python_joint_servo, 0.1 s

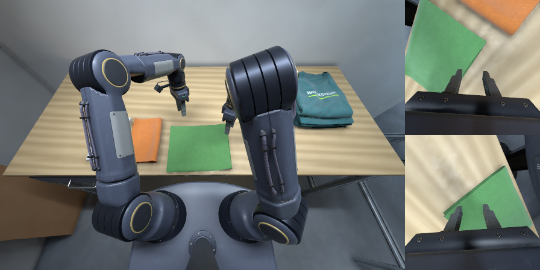R joints -51 50 -55 101 25 64 -71, 411 -122 907, -24 4 -97, -84 48 23, 43. L joints -11 52 2 72 -15 77 -39, 513 102 903, -29 -4 -96, 83 48 -27, 43. Torso joints 499. Base. Head 0 60. Camera 40 0 1495, 49 0 -87, 0 -100 0
right.servo_j([-0.883, 0.871, -0.964, 1.760, 0.433, 1.125, -1.236])
right.gripper.move(0.043)
left.servo_j([-0.189, 0.912, 0.035, 1.252, -0.261, 1.345, -0.686])
left.gripper.move(0.043)
torso.move(0.499)
base.move(0.000, 0.000, 0.000)
head.move(0.000, 1.051)

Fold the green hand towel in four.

right.servo_j([-1.007, 0.816, -1.044, 1.882, 0.431, 1.029, -1.123])
left.servo_j([-0.249, 0.882, 0.003, 1.288, -0.266, 1.284, -0.544])
